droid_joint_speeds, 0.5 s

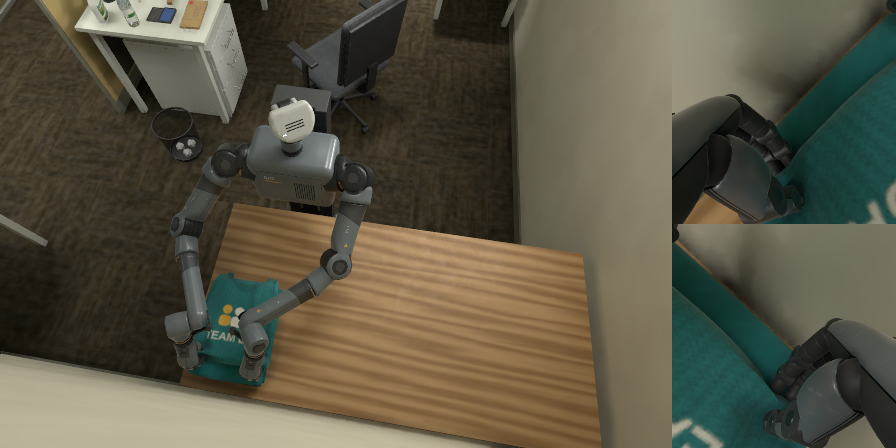R joints 41 37 -33 77 43 -71 23, 682 -242 80, -20 -1 -98, 97 13 -20, 16, tips 16 28 124, 25 60 126, 6 62 125, -14 62 121. L joints 60 8 -52 55 35 -70 44, 683 -46 78, -20 2 -98, -97 16 20, 17, tips 16 -28 124, 25 -62 125, 6 -62 125, -14 -58 121. Torso joints 630. Base. Camera 763 263 1557, -41 -7 -91, -16 99 0

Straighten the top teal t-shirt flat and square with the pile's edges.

[0.03, 0.00, 0.00, -0.02, 0.05, -0.08, -0.01, 1.00, 0.000, -0.002, 0.000, -0.001, -0.017, -0.003, 0.000, -0.015, -0.001, 0.003, -0.017, 0.000, 0.01, -0.01, 0.03, -0.01, 0.06, -0.06, -0.03, 1.00, 0.000, 0.004, 0.001, -0.001, 0.018, 0.001, 0.000, 0.016, 0.001, 0.002, 0.018, 0.002, 0.000, 0.000, 0.000, 0.000]
